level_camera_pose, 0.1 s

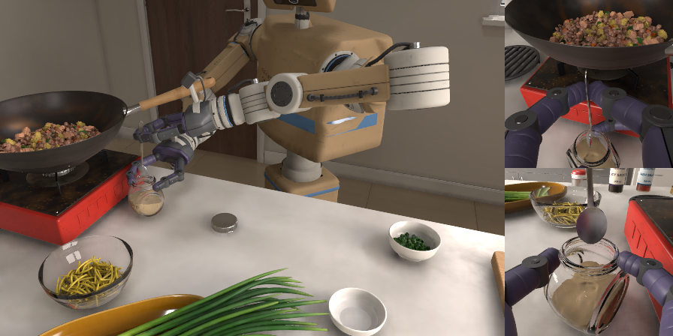R -220 446 747, -37 14 -92, -93 0 37, 44, tips 0 -30 146, 0 30 146. L -213 333 743, -96 27 4, 4 0 100, 0, tips 0 7 146, 0 -6 146. Camera 514, 0 48 88, 100 0 0
R445611437463514408407500537044t500500500i500500500 L447583436404527504504500600000t500500500i500500500

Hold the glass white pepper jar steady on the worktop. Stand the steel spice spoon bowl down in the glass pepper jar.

R445612437463514408407500537029t500511498i500484496 L446588436404527503504500600000t500490496i500515493
